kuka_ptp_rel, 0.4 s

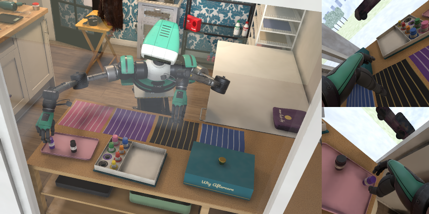R joints 97 74 -52 61 74 -72 0, 608 -632 877, 0 0 -100, 96 -29 0, 42, tips 15 18 124, 23 75 125, 6 76 125, -10 40 66, -22 39 59. L joints 117 29 -65 98 70 -93 48, 585 22 976, 0 0 -100, -96 29 0, 96, tips 15 12 123, 21 -106 124, 4 -106 125, -13 -107 122, -28 -104 102. Torso joints 88. Base. Camera 1880 -330 1993, -79 17 -59, 16 99 7

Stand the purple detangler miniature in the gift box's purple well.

R: PTP_REL {A1 -0.55, A2 0.21, A3 -0.19, A4 0.44, A5 -0.15, A6 0.44, A7 0.19}
R: GRIP(42.5)
